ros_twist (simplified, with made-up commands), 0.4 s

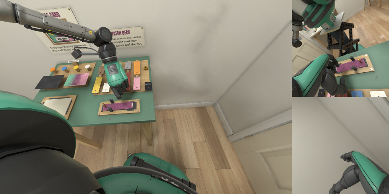R 502 -129 1255, 63 78 -4, 78 -62 11, 96, tips 15 -12 123, 21 106 124, 4 106 125, -13 107 122, -28 104 102. L 354 281 865, -2 2 -100, 71 71 0, 24, tips 17 -20 107, 16 -74 107, 6 -44 74, -10 -40 66, -21 -40 60. Base. Head 23 47. Camera 144 31 1244, 50 27 -82, 38 -92 -7

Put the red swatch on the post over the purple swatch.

right_twist: {linear: {x: 0.000, y: 0.000, z: 0.000}, angular: {x: 0.00, y: 0.00, z: 0.00}}
right_gripper: {position: 0.096}
right_thumb: {thumb_x: 0.000, thumb_y: 0.000, thumb_z: 0.000}
right_index: {index_x: 0.000, index_y: 0.000, index_z: 0.000}
right_middle: {middle_x: 0.000, middle_y: 0.000, middle_z: 0.000}
right_ring: {ring_x: 0.000, ring_y: 0.000, ring_z: 0.000}
right_little: {little_x: 0.000, little_y: 0.000, little_z: 0.000}
left_twist: {linear: {x: 0.107, y: 0.025, z: -0.005}, angular: {x: -0.02, y: -0.04, z: 1.21}}
left_gripper: {position: 0.023}
left_thumb: {thumb_x: 0.000, thumb_y: 0.000, thumb_z: 0.000}
left_index: {index_x: 0.000, index_y: 0.000, index_z: 0.000}
left_middle: {middle_x: 0.000, middle_y: 0.000, middle_z: 0.000}
left_ring: {ring_x: 0.000, ring_y: 0.000, ring_z: 0.000}
left_little: {little_x: 0.000, little_y: 0.000, little_z: 0.000}
cmd_vel: {linear: {x: 0.000, y: 0.000}, angular: {z: 0.000}}
head: {pan: 0.00, tilt: 0.00}
